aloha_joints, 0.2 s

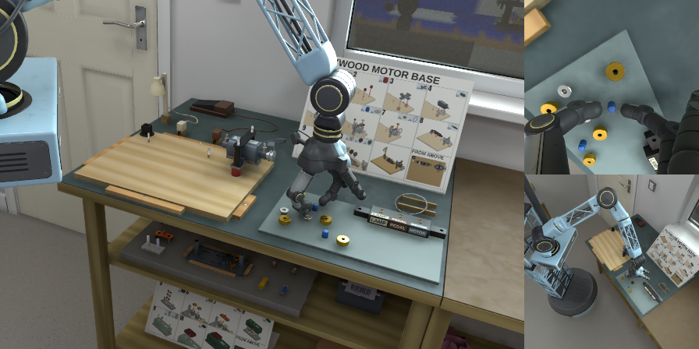R joints -37 62 -39 104 -117 -38 123, 698 88 11, 0 0 -100, 96 29 0, 27, tips 0 -26 158, 30 125 157, 0 24 160, -30 122 159. Torso joints 600. Base. Camera 206 -774 615, 33 81 -48, 94 -33 8
[-0.641, 1.082, -0.672, 1.815, -2.049, -0.671, 2.143, 0.18, 0.000, -0.026, 0.158, 0.030, 0.125, 0.157, 0.000, 0.024, 0.160, -0.030, 0.122, 0.159, 0.600, 0.000, 0.000, 0.000]

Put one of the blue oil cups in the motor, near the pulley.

[-0.639, 1.084, -0.668, 1.815, -2.044, -0.666, 2.138, 0.18, 0.000, -0.026, 0.158, 0.030, 0.124, 0.158, 0.000, 0.024, 0.160, -0.030, 0.126, 0.156, 0.600, 0.000, 0.000, 0.000]
